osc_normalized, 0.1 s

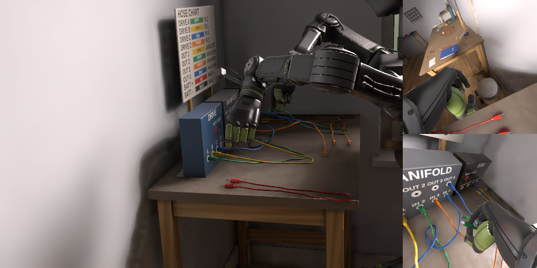R 447 -155 111, 17 7 -98, 38 -92 0, 0, tips 17 35 106, 19 56 108, 7 45 63, -10 43 56, -22 42 51. L 469 366 138, 24 0 -97, 0 -100 0, 9, tips 17 -30 107, 18 -64 108, 6 -43 74, -10 -40 66, -21 -40 60. Base. Camera 136 1535 504, 32 -91 -26, -95 -31 -7

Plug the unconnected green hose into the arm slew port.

[-0.011, -0.015, -0.007, -0.002, 0.000, 0.015, 1.00, 0.000, 0.000, 0.000, 0.000, 0.000, 0.000, 0.000, 0.000, 0.000, 0.000, 0.000, 0.000, 0.000, 0.000, 0.000, 0.000, 0.000, 0.000, 0.000, 0.000, 0.000, 0.81, 0.000, 0.000, 0.000, 0.000, 0.000, 0.000, 0.000, 0.000, 0.000, 0.000, 0.000, 0.000, 0.000, 0.000, 0.000, 0.000, 0.000, 0.000]
